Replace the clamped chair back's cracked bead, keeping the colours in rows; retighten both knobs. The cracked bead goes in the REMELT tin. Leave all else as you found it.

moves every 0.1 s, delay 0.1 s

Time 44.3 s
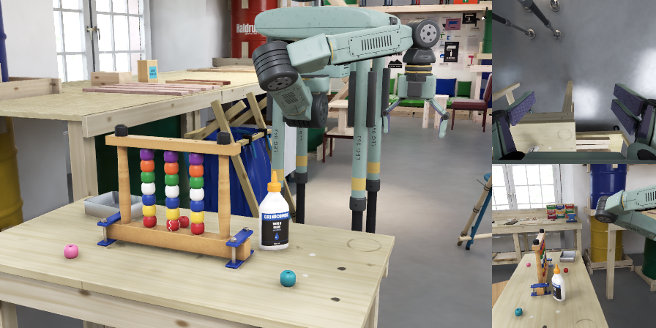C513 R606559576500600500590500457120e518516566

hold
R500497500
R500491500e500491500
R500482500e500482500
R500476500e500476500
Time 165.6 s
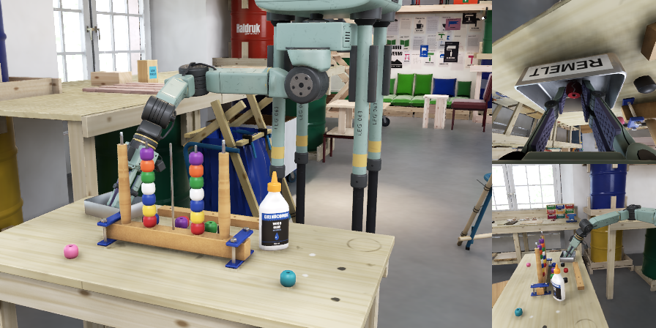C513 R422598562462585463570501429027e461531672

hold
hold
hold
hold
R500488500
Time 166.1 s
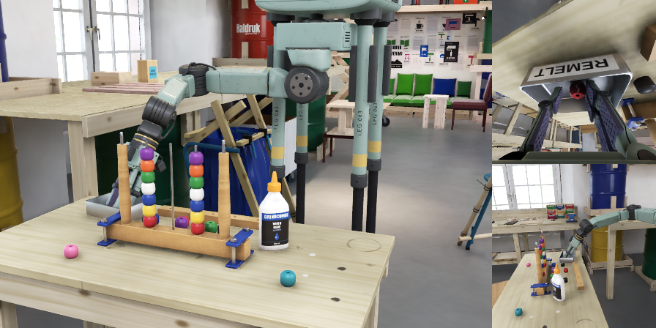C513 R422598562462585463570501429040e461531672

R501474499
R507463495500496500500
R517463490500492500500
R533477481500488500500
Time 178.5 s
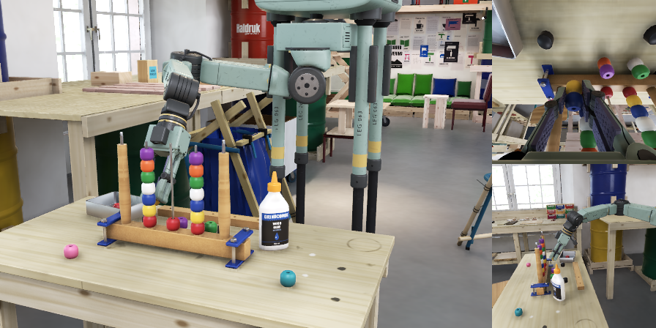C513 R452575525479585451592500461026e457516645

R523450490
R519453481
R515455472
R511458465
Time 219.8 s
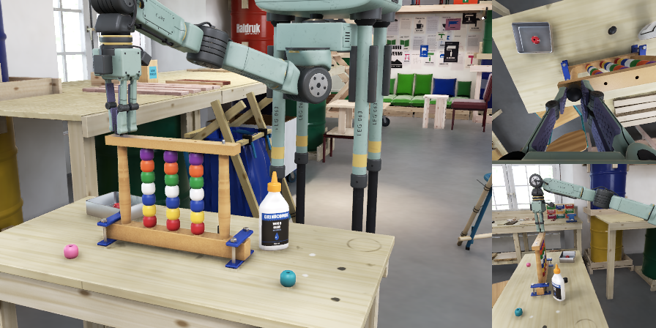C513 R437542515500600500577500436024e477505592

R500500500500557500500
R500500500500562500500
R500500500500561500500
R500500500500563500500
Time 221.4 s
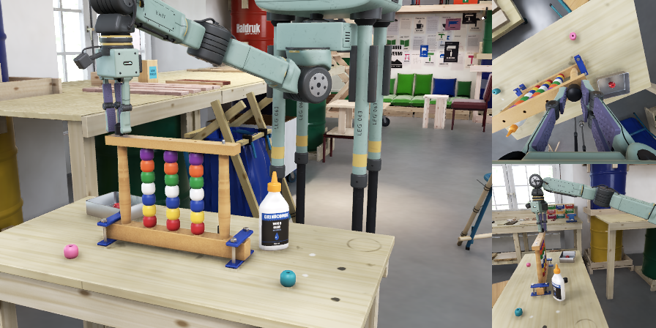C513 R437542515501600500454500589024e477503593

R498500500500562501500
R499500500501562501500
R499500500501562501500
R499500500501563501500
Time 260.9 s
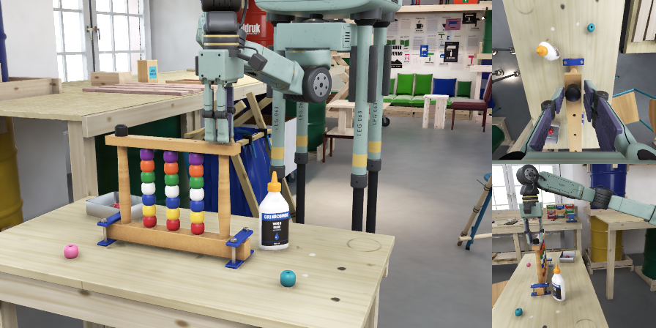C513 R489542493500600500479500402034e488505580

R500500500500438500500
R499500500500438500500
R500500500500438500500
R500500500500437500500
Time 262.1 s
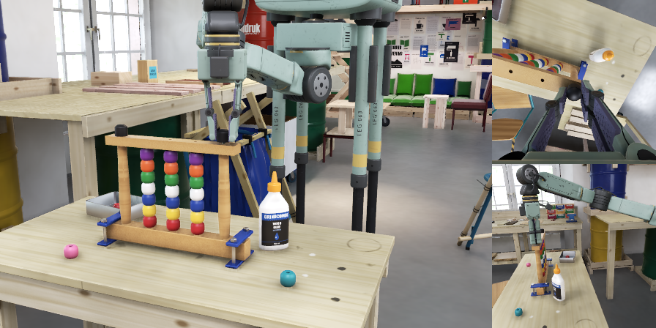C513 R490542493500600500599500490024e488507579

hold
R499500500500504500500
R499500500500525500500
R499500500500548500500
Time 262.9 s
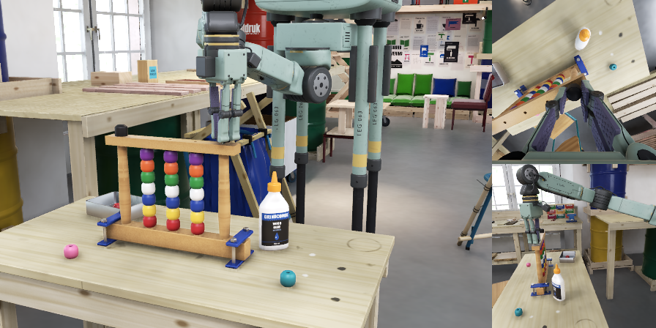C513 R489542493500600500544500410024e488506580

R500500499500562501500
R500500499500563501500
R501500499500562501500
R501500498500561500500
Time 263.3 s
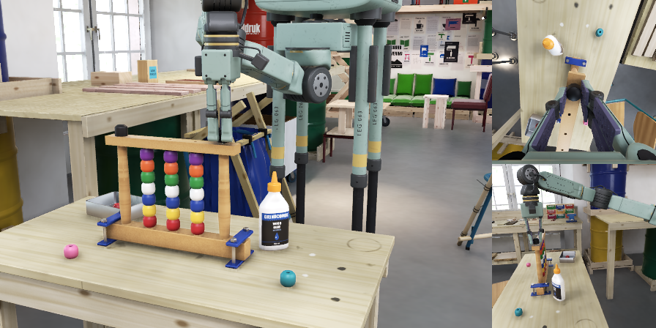C513 R489542493500600501458500409024e488505580

R500500498500563500500
R500500497500562500500
R500500497500563501500
R500500497499562501500
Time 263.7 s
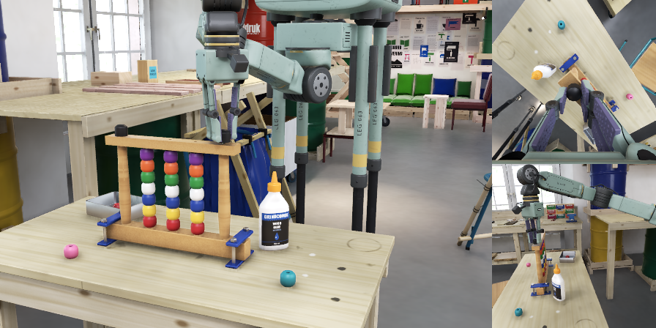C513 R490542494500600501403500477024e488503580

R499500497499562501500
R499500497499563501500e500501501
R499500497499562501500
R499500497499562501500
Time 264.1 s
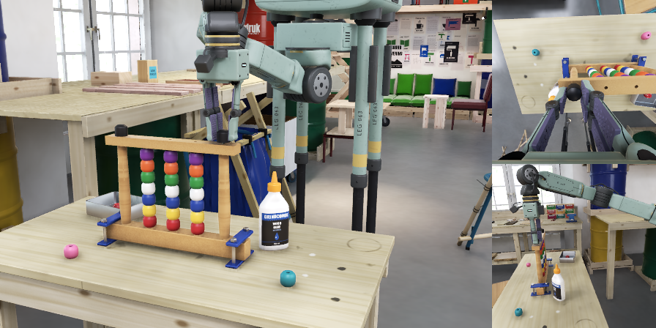C513 R490542494501600501421500562024e489503580

R498500497499562501500
R498500497499563502500
R498500498500564502500
R498500498500563501500
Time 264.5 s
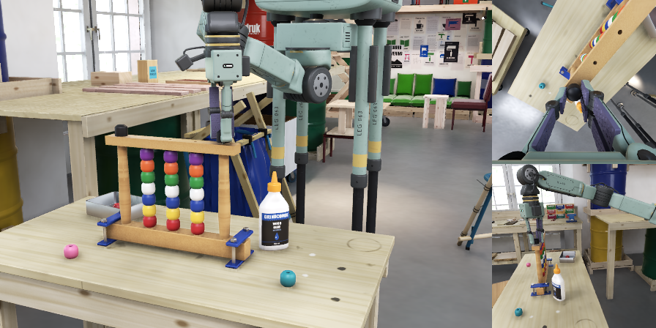C513 R490542493501600501499499600024e489501581

R498500499500561501500
R498500499500562501500
R498500499500562501500
R498500499500558501500
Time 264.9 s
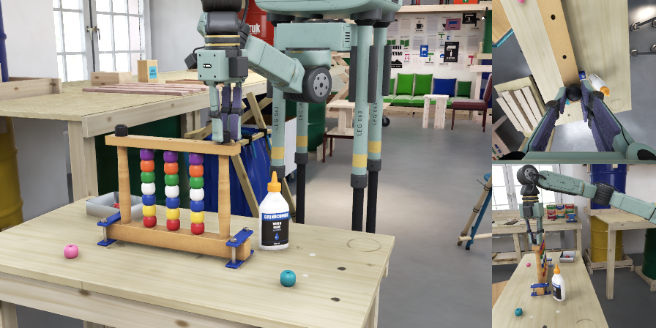C513 R490542493501600500577499564024e489499581

R498500500500537501500
R498500500500515501500
hold
hold
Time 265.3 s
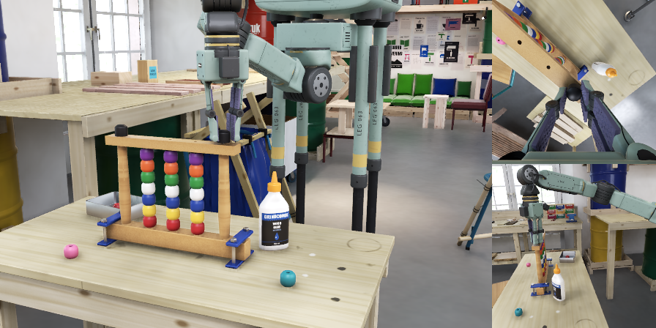C513 R490542493501600500594499535024e490498582

R499500500500500501510
hold
hold
hold
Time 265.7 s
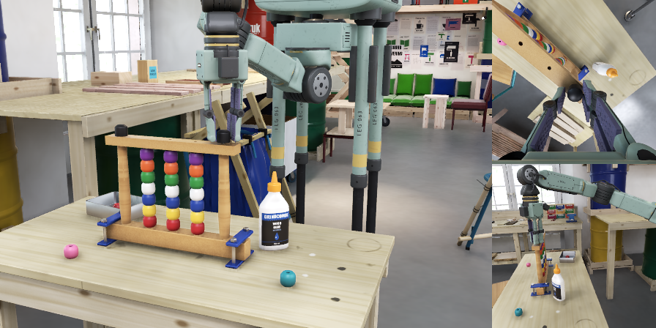C513 R489542493500600500594500535034e490498582

R500499500500496500500
R500500500500475500500
R500500500500452500500
R501500499501441500500
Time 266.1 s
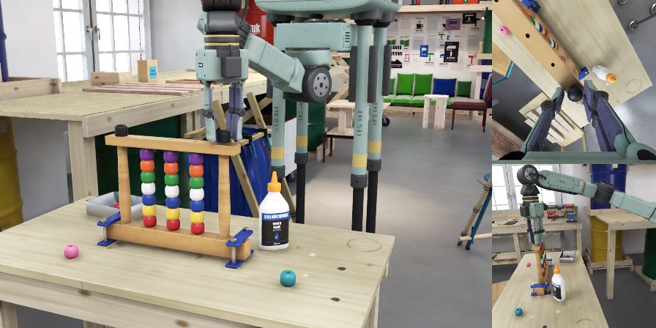C513 R489542493500600500576500565034e489499582

R500500499500439500500
R501501500500437500500
R499500501500437500500
R500500500500438500500
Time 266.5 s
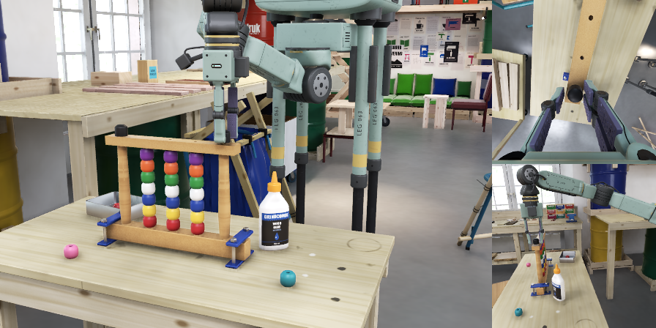C513 R489542493500600500497500600034e489501581

R500500499500439500500
R500500500501437500500
R500500500501438500500
R500500500500438499500
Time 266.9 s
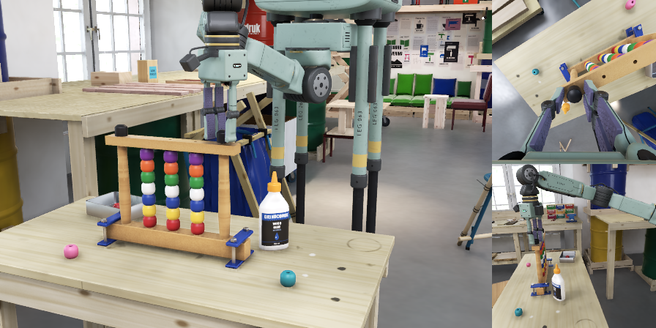C513 R489542493499600501421499561034e489503580

R500500500500438499500
R500500500500439500500
R501500500500437500500
R500500500500439500500
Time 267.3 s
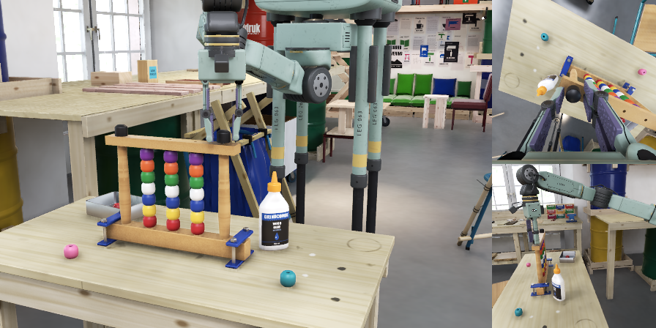C513 R490542493500600501403500476034e488504580

R500500500500439500500
R500500500500437500500
R500500500500438499500
R500500500500437499500
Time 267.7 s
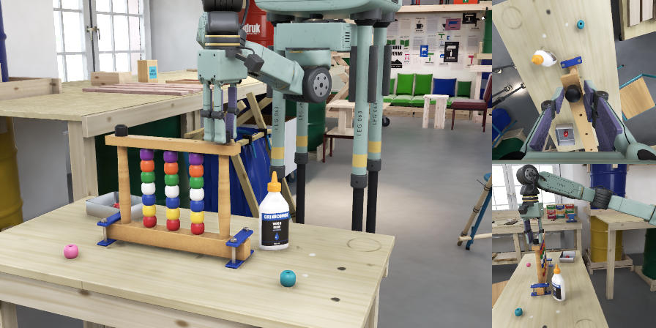C513 R489542493500600500458500409034e488505580

R500500500500438500500
R500500500500438500500
R500500500500439500500
R500500500500438500500
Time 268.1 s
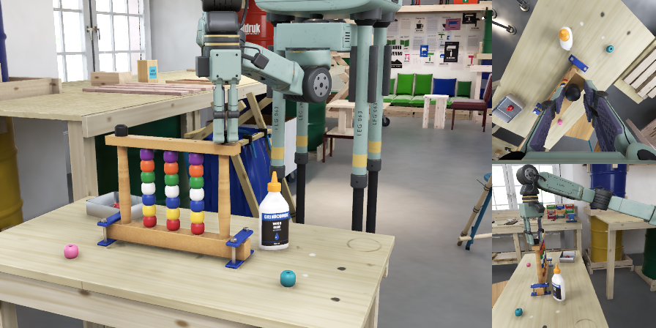C513 R489542493500600500544500410034e488506579

R500500500500437500500
R500500500500438500500
R500500500500441500466
R500500500500463500500
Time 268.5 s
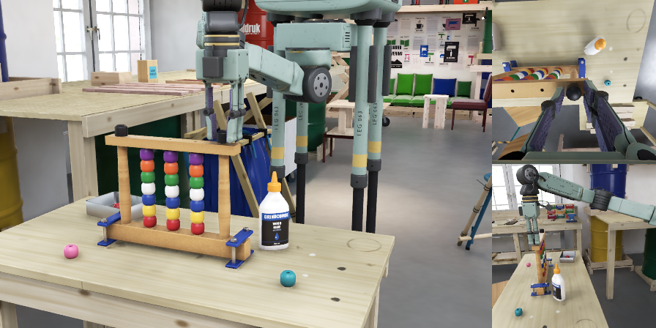C513 R489542493500600500597500476032e488507579

R500500500
R500500500500498500500
hold
hold
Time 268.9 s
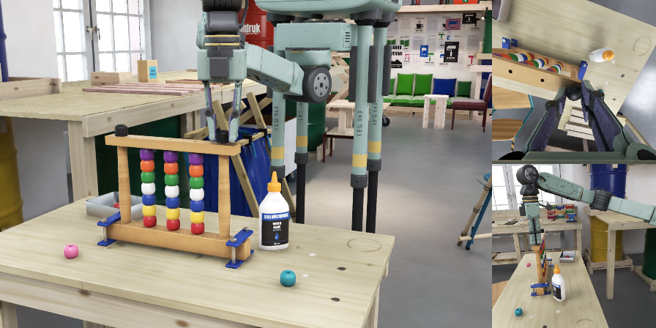C513 R489542493500600500599500489025e488507579

hold
hold
R500500500500504500500
R500500500500525500500
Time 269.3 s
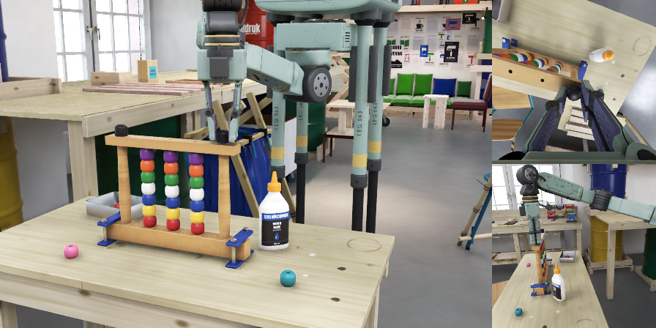C513 R489542493500600500599500488024e488507579

R500500500500548500500
R500500500500560500500
R500500500500562501500
R500500500500562501500
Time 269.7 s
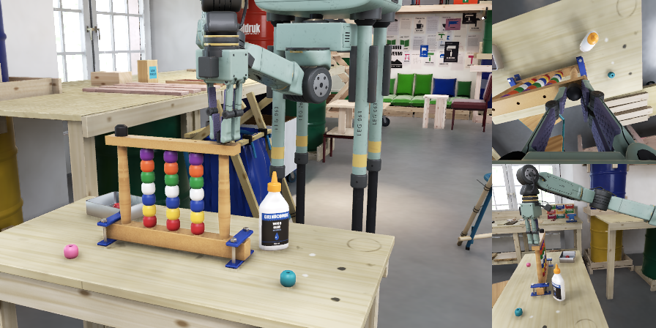C513 R489542493500600500563500422024e488506580

R501500499500562500500
R501500499500562500500
R501500499500563501500
R501500498500563501500
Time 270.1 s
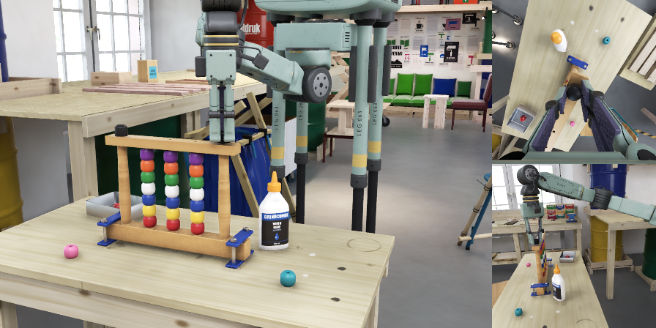C513 R489542493500600500478500403024e488505580

R501500498500561500500
R501500497500562500500
R501500497500563500500
R500500497499564500500
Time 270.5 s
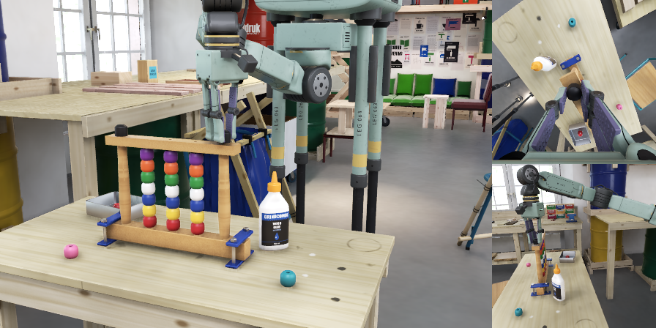C513 R489542494500600502410501456024e488504580

R500500497499562501500
R500500496499562501500
R499500496499562501500
R499500497499562502500
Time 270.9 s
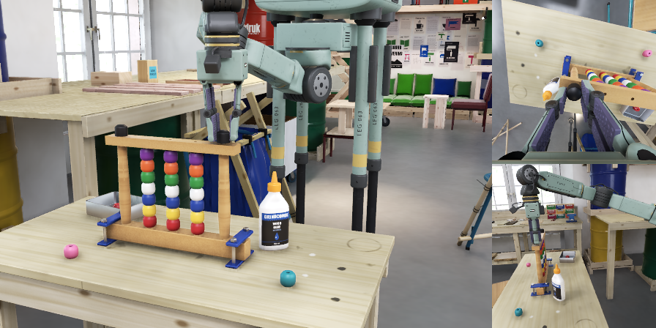C513 R490542494501600502410500543024e489503580

R498500497499562502500
R498500497499563502500
R498500497499562502500
R498500498500562502500e502498499
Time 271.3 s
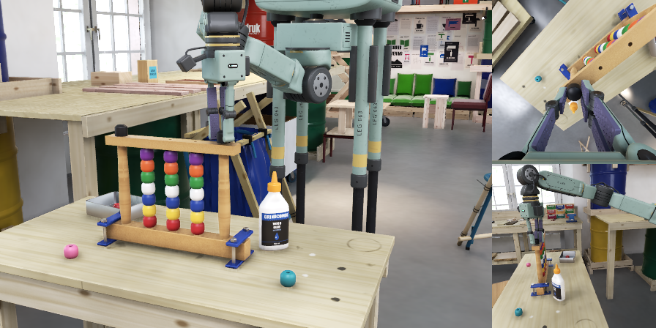C513 R490542493501600501476500597024e489501581

R498500498500562501500
R498500498500563501500
R498500499500562501500
R498500499500563501500
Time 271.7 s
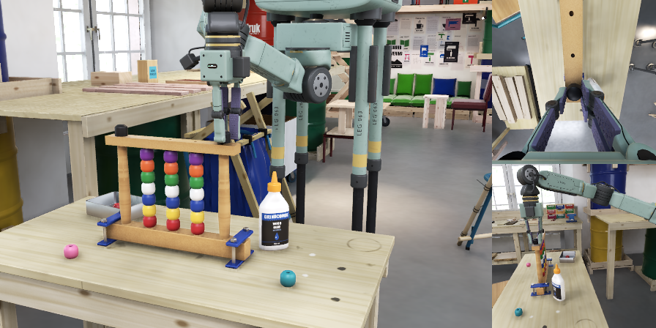C513 R490542493500600500561500579024e489500581

R498500499500558501500
R498500500500538500500
R499500500500515500500
R499500500
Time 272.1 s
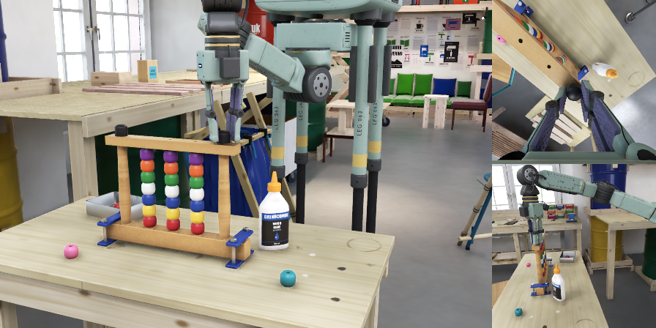C513 R490542493500600500594500535024e490498582

hold
R499500500500500500510
hold
hold
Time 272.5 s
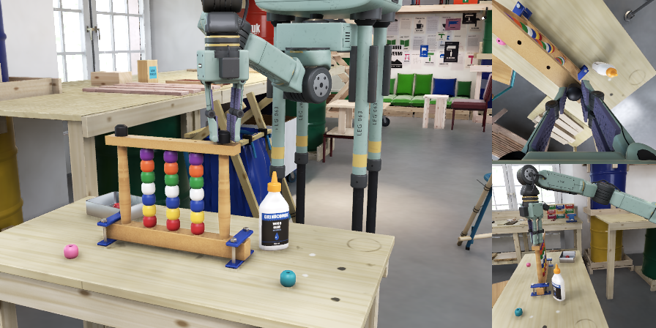C513 R489542493500600500594500534028e490498581

hold
R500500500500495500500
R500500500500475500500
R500500500500452500500
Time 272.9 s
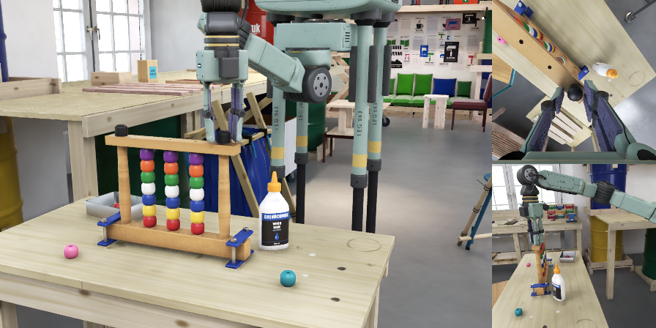C513 R489542493500600500588500547034e490499581

R501500500500440500500
R501500499500437500500
R500500500500438500500
R500500500500439500500
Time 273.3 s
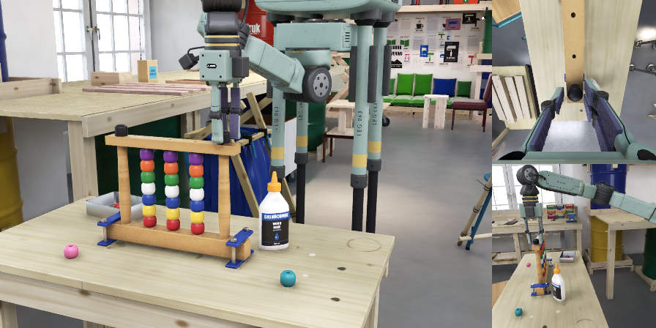C513 R490542493500600500520500598034e489501581

R500500500500438500500
R500500500500437500500
R500500500500437500500
R500501500500437500500
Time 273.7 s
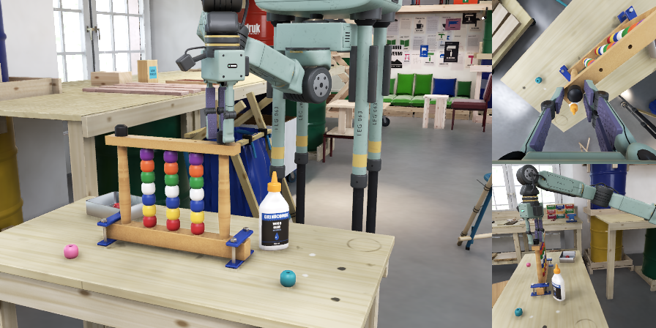C513 R489542493500600500437500577034e489502580

R500500500500438500500
R500500500500437500500
R500500500500438500500
R500500500500437500500
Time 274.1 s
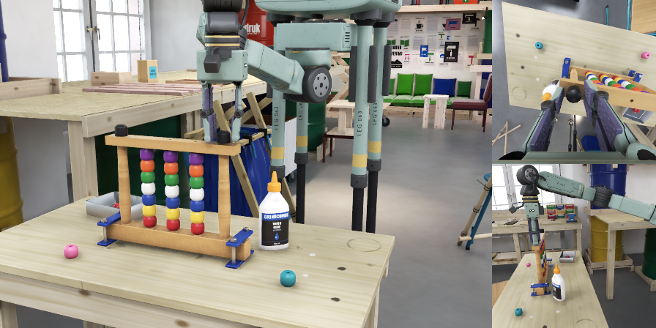C513 R489542493500600500400500499034e488504580

R500500500501437500500
R500500500501438500500
R500500500500438499500
R500500500500437499500
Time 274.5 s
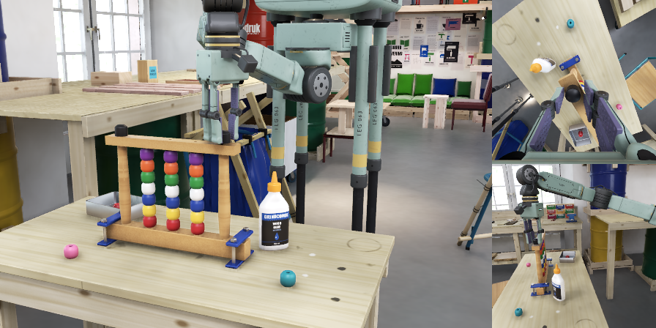C513 R490542493500600500438500421034e488505580

R500500500500437500500
R501500500500438500500
R500500500500438500500
R499500500500438500500
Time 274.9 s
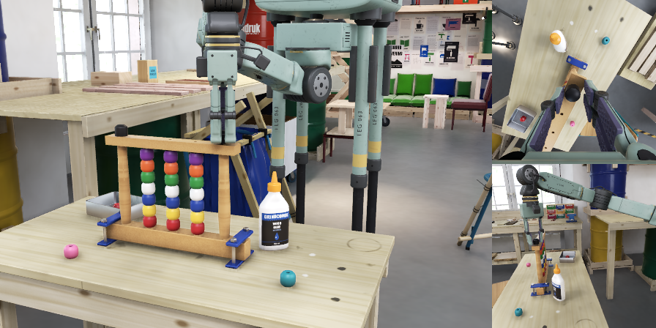C513 R490542493500600500524500403034e488506579

R500500500500438500500
R500500500500439500500
R500500500500439500500
R500500500501442500466
